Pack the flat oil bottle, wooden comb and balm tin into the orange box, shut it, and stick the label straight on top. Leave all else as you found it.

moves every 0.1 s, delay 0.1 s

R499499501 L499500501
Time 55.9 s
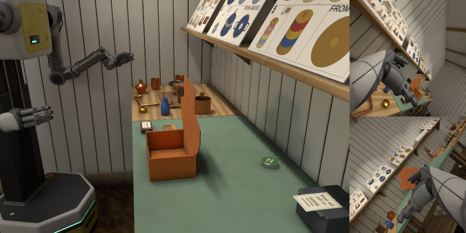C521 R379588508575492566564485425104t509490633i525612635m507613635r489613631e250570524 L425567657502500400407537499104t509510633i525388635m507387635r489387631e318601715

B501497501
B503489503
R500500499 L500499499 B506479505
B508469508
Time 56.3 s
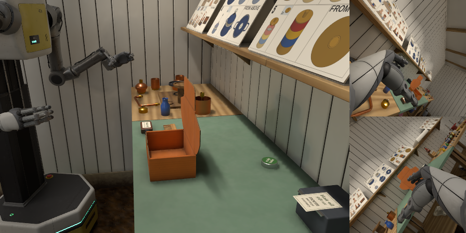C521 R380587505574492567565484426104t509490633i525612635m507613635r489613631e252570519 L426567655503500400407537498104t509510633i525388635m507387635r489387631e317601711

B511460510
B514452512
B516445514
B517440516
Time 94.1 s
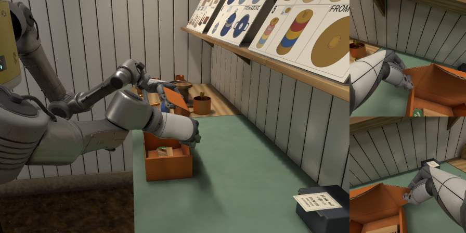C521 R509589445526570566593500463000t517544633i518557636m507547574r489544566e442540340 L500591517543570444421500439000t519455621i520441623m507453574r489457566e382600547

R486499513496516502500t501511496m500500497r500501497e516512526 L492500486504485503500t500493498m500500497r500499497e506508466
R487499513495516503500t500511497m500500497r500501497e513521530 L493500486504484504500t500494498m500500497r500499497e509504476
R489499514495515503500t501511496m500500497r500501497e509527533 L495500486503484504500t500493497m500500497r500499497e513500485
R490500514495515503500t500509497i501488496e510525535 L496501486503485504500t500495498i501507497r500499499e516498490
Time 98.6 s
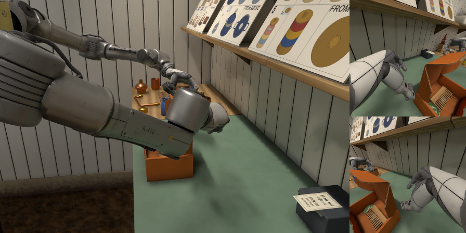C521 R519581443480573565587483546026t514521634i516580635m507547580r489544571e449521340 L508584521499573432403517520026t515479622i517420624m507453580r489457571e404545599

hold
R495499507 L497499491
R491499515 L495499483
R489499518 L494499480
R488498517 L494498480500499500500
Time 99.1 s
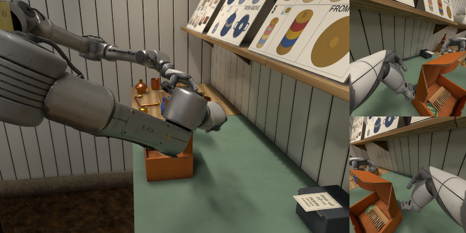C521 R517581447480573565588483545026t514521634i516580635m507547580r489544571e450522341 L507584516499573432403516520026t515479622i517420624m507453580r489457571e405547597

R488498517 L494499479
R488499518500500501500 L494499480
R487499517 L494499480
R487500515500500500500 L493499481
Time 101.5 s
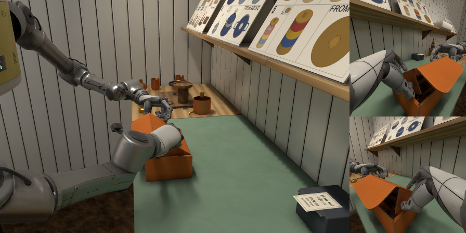C521 R492600455495568573580459544027t514521634i516580635m507547580r489544571e425563338 L486601501516568429411541520022t515475622i518421622m507453574r489457565e382571590

Ri500500501 L503493507t498506503i499495504m500500505r500500504
Ri500500501 L503488510501499501500t498511506i500491506m500500507r500500506
Ri500499500 L502485509503497503500t498510504i500493504
Rt500501500 L496486503506494506500t499506502i500496502
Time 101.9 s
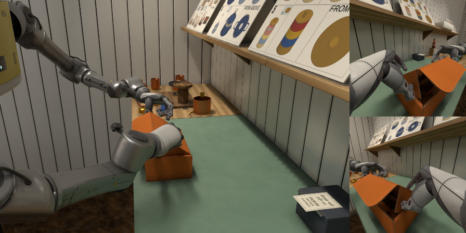C521 R492600455495568573580459544026t514522633i516581636m507547580r489544571e425562338 L487598505515570430410540520034t514484626i517414628m507453579r489457570e383569592

Ri500498499 L490487498508491509500t500501500
L488488497509489510500t500500501
Rt500501501 L488489497509488510500
Rt500500501 L488489496509488510500
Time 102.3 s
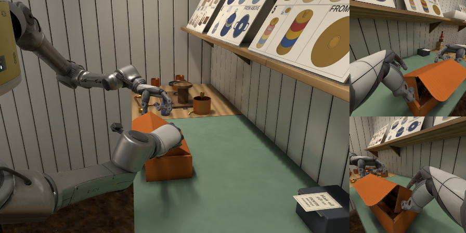C521 R492600455495568573580459544026t514523634i516581635m507547580r489544571e425562338 L483593505515579440404526511038t513487628i516412629m507453580r489457571e380577586

Ri500497500 L488489495509489510500
L489489493510489510500
L490489490510490511500
Ri500496499 L492489481509490510500
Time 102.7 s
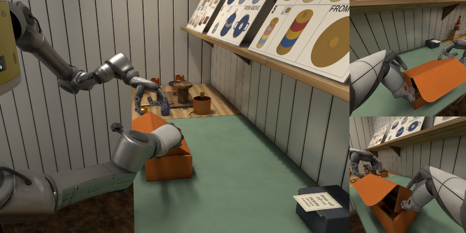C521 R492600455495568573580459544026t514522634i516581636m507547580r489544571e425562338 L479590503512588454401511496038t513487628i516412629m507453580r489457571e387579581

L494491471508491509500e544504473
Rt500499500 L499494461505495505500e543505468
L504497458
L504501462
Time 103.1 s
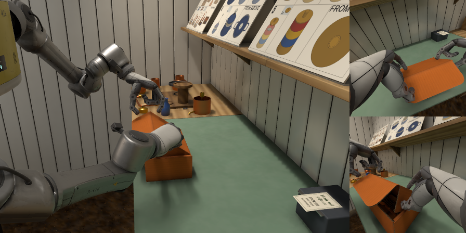C521 R492600455495568573580459544026t514522634i516581635m507547580r489544571e425562338 L477587491507592463401502486038t513487628i516412629m507453580r489457571e403582568

L503504469
L502506478
Ri501496500 L501506486
Rt500500499 L500503493500500500500
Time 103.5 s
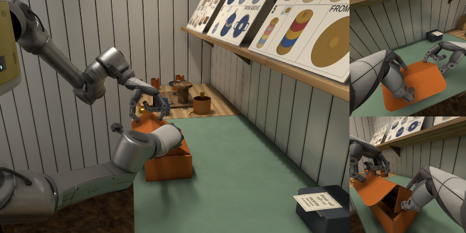C521 R492600455495568573580459544026t514521634i516580635m507547580r489544571e425562338 L479589479507593463401502486038t513487628i516412629m507453580r489457571e407585559

hold
hold
Rt500501500
Rt500504500i500495500
Rt500507499i500493499m500500498r500500498
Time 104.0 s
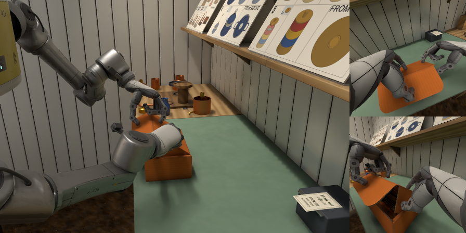C521 R492600455495568573580459544027t514520634i517580635m507547580r489544571e425562338 L479590477507593463401502486038t513487628i516412629m507453580r489457571e407585558

Rt500507499m500500496r500500497 L498500501
Rt500507500i500492499r500500497 L498500502
Rt500505500m500500497r500500497
Rt500503500i501495499m500500497r500500497
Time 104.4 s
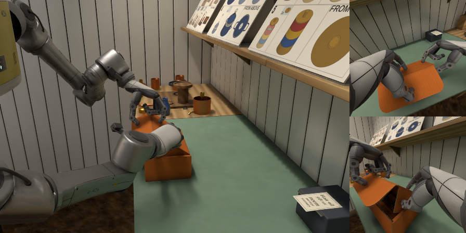C521 R492600455495568573580459544021t514526634i516578635m507547576r489544568e425562338 L479590478507593463401502486038t513487628i516412629m507453580r489457571e407585559

Rt499500500i500497500m500500497r500501497
R499500501t500499500i500499500r500501499
Rt499498500i499500500m500500501r500501501 L501500501500501502500
Rm500500502r500500502 L503501502499501505500
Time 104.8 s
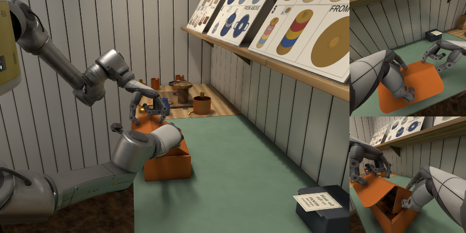C521 R492600455495568573580459544020t515526634i517577635m507547573r489544565e425563338 L479590478506593463401501486038t513487628i516412629m507453580r489457571e407585559

R501498499t500498500m500500503r500499502 L504502502499501508500
R504494496t499497500i500502500m500500503r500499503 L505503502499502509500
R509489493499501501500t499496500i500504500r500499504 L504501502498502507500
R516485491498502502500t499496500m500500502r500500504 L501500502499501504500t500499499
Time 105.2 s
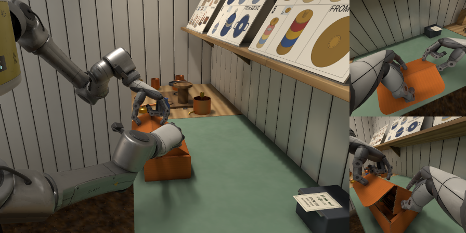C521 R493598454495568573580459544024t514523634i516579635m507547577r489544568e426560337 L481591478495592462401490489039t513488628i516412629m507453580r489457571e411583559

R523484496496503506500m500500503
R530487506493504511500i500501500 Lt500499499
R534489518491506513500 Lt500499500
R533493528490507513500
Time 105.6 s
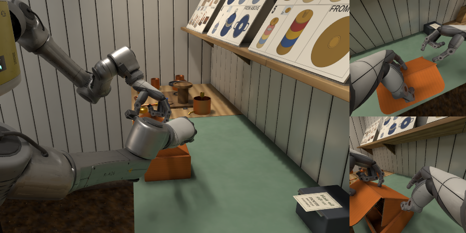C521 R505593454490572569586472542029t513519634i516582635m507547580r489544571e443541341 L481591478493592461401488489038t513487627i516412629m507453580r489457571e411583559

R528498536489507513500
R524503541488507513500e551440562
R520510542487507512500
R516517540487507511500
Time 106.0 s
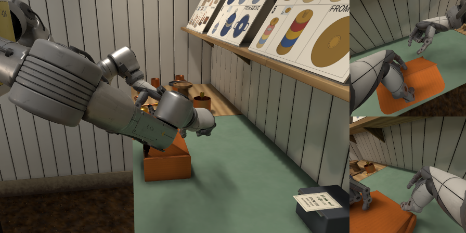C521 R517594469480578559593497535029t513519634i516582635m507547580r489544571e464518365 L481591478493592462401488489038t513487627i516412629m507453580r489457571e411583559

R511522533488508510500
R507523524489507508500
R502521514491506506500 L499499499
R498516506
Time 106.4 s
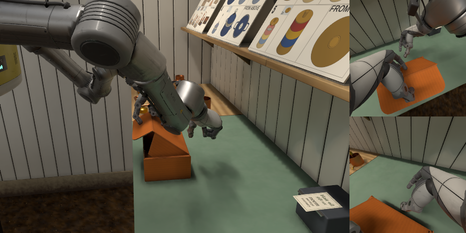C521 R522604481473583549596516525029t513519634i516582635m507547580r489544571e471509390 L481591479493592461401488489038t513487627i516411629m507453580r489457571e411583559

R496514502497502501500
R496514500
R496514500498501501500 L500502500501500496500
R497514500498502501500 L502507500501499490500
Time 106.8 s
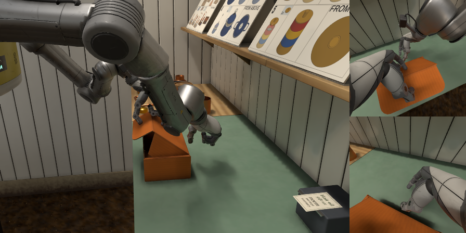C521 R521611482473584547596519521029t513519634i516582635m507547580r489544571e472511394 L481591478493592462401488489038t513487627i516412629m507453580r489457571e411583559

R497509501 L504510501501500487500
R497504501499500500500 L507511501501500490500
R499500500499500500500 L510511501e497500502
L512510501500500500500
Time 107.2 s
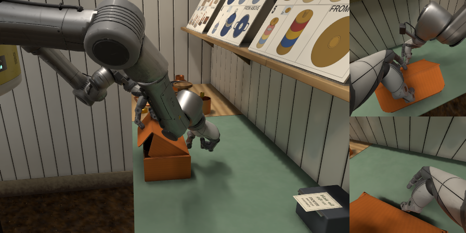C521 R520614482472585546596521520029t513519634i516582635m507547580r489544571e472513395 L484595479506593463401502489040t513488628i516412629m507453580r489457571e406585560

L509510501500500499500
L501510500501500492500t501497500
L493511499501500486500
L490511499501500485500t501496500
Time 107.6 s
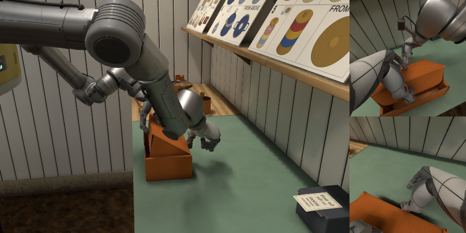C521 R521614482472585545596521519029t514520634i516582635m507547580r489544571e472512396 L487599479512592464401509489040t513488628i516412629m507453580r489457571e401587560

R500496500 L491509499t500500504i500497504
R503489500 L493504499500500500500t499504507i500497506
R505483500 L495501500499500506500t499505506i500493505
R504480500 L496500500499500508500t500501503i500495502
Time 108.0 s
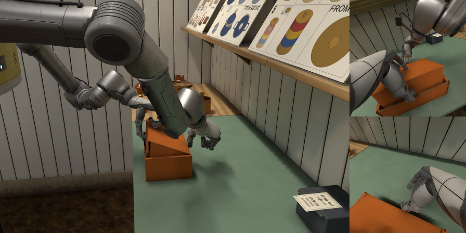C521 R522612482472585545596521519029t513519634i516582635m507547580r489544571e472509396 L484602479519591464402516489046t512492633i516407634m507453580r489457572e397589560

R502480500 L495500500499500509500t500502500i500497501
R501480500 L494501499499500508500
R501480500 L495503499499500510500i499502501
R501479500 L496505500499500514500i499504501e516492501
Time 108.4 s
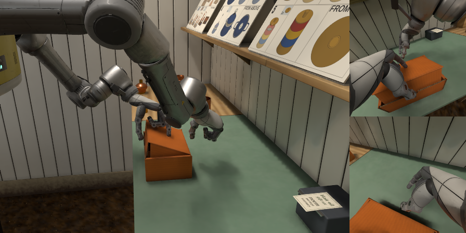C521 R523603482473585546596521519029t513519634i516582635m507547580r489544571e472501397 L482602479509592463401505489052t511494634i517399635m507453580r489457572e400588560

R500484500 L497505500499500513500i499506501
L498502500499500507500i499508501
R499498499
L498500499i499508500
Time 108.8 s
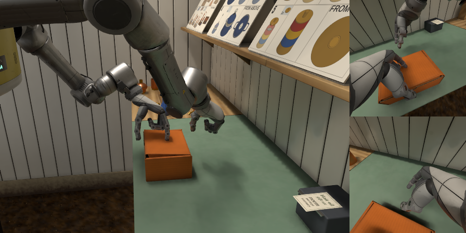C521 R523598483473585546596521519029t513519634i516582635m507547580r489544571e472497397 L481604479496592462401492489052t511494634i517400636m507453580r489457572e404586560

Li499507500
R499499500 Li499507500
R499499499499499498500t500502500i500498500 L498500499i499506500
R502499492492492487500t501505500i500495500e500502496 L493496499500500500500
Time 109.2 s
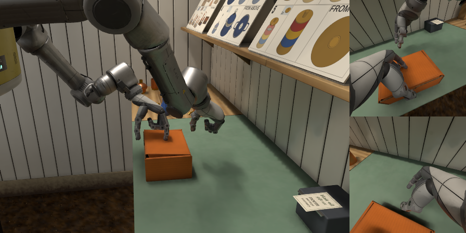C521 R524598482473585545596520520029t514520634i516582635m507547580r489544571e472497397 L480603479496592462401492489050t511494634i516404636m507453580r489457572e404586560

R505499484484484476500t501508500i500492500 L487491498499499499500
R506499480481480472500t501510500i500490500 L481484497499499498500i501500500
R507499478482479474500t500502500i500497500 L478483497499500498500i501496500
R509500476482479477500t500507499i501492498m500500498r500500498 L480490498499500498500i501495500
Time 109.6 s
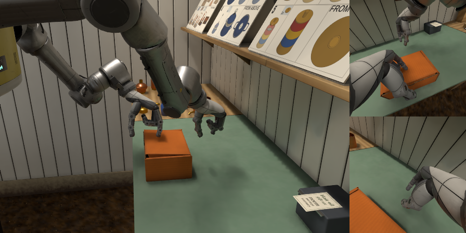C521 R528599473500599517590493544015t515529634i516573636m507547580r489544571e471496393 L473598479499592460401494488048t511494634i516407636m507453580r489457572e400588561

R510501474483479479500t500500501i500497500m500500501r500499500 L483499498499500499500
R511502472484479481500t501503500 L488509498499500499500
R512502471484479482500t500502500i500498500m500500501r500500501 L493516498
R512501469484479483500t500501500i499500500e498505483 L496517499
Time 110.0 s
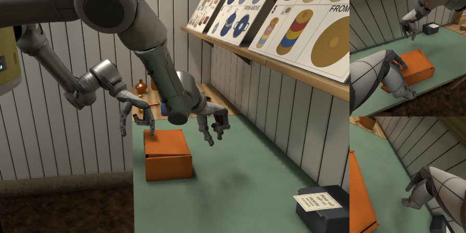C521 R534599461527596495567484573011t515531634i517569635m507547580r489543571e471496387 L468601478500591459401495488050t511494634i516403636m507453580r489457572e394590561

R512502468485479485500e497507479 L497512499
R513502467485480486500i500501500 L498509500
R514502466485480486500 L499508500
R515502466486480487500 L499508500
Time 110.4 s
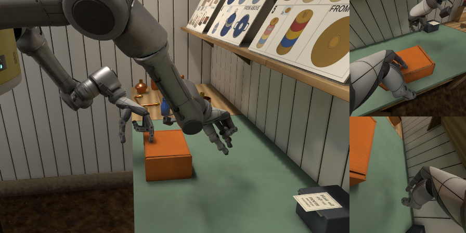C521 R540600446551585486538492592011t515531634i517569635m507547580r489543571e469499377 L468606478501591459401495488050t511494634i517403636m507453580r489457572e391591561

R515502465485480487500 L499507499e501500502
R515502464484480487500
R516503465484480488500 Li499500500
R517503464483480489500 L499501500
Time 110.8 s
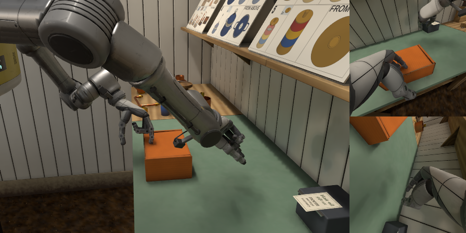C521 R548601431570570486509511599011t515531634i517569635m507547580r489543571e464512362 L468607478502591459401497488050t511494634i517403635m507453580r489457572e391591562

R516503463481480489500 L499498500i499501500
R515502464480479489500 L500495500
R514501467478479489500 L499491501
R515501467476478489500 L500486504
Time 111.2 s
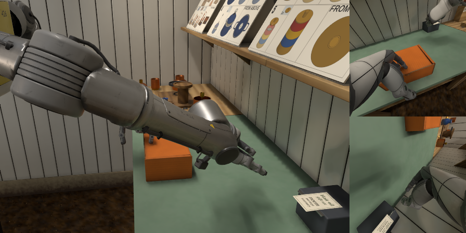C521 R555602415584554491483542589011t515531634i517569635m507547580r489543571e457525353 L468605478501591459401496488050t511494634i516404635m507453580r489457572e392591562

R514501469474478490500 L501483509
R514501471470477491500 L506482516498503499500
R514500473467476491500 L511482522495505497500
R512500477466477493500 L516487527493508495500
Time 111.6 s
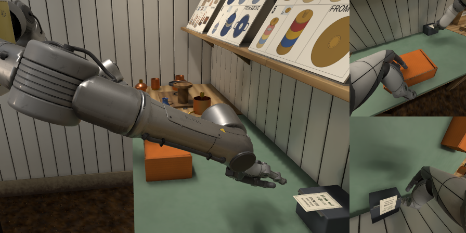C521 R562603402591541502464577553011t515531634i517569635m507547580r489543571e457525354 L471598483501590456400497492050t511494634i516404635m507453580r489457572e394587568

R509498482466478494500 L520492530491511493500
R505497490468480494500 L522494532490512493500
R502498497472483495500 L522495532489511493500
R501498500483491498500 L522495531489511492500
